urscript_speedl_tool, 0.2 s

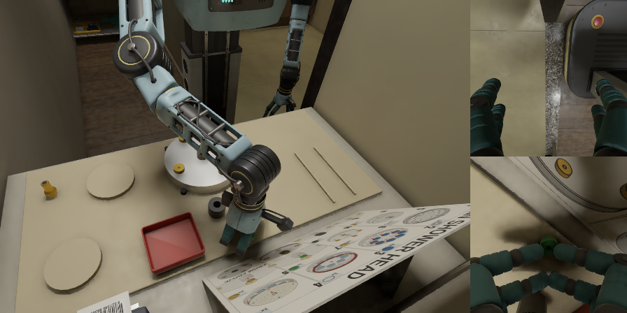R 60 549 279, 1 100 0, -44 0 -90, 9, tips 19 -12 108, 19 13 108, -19 6 108, -19 -7 108. L 274 781 1021, 0 100 0, -91 0 -41, 112, tips 19 66 131, 19 -66 131, -19 -66 131, -19 66 131. Base. Camera 1358, 6 73 68, 100 -8 0

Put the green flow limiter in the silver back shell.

speedl(in_tool([0.000, -0.001, -0.009, 0.00, 0.00, 0.00]), a=5) # right
rq_move(255) # right
set_thumb([0.000, 0.009, -0.002]) # right
set_index([0.000, -0.012, -0.008]) # right
set_middle([0.000, -0.009, -0.005]) # right
set_ring([0.000, 0.009, -0.005]) # right
speedl(in_tool([0.000, 0.000, 0.000, 0.00, 0.00, 0.00]), a=5) # left
rq_move(0) # left
set_thumb([0.000, 0.000, 0.000]) # left
set_index([0.000, 0.000, 0.000]) # left
set_middle([0.000, 0.000, 0.000]) # left
set_ring([0.000, 0.000, 0.000]) # left
set_base([0.000, 0.000, 0.00])
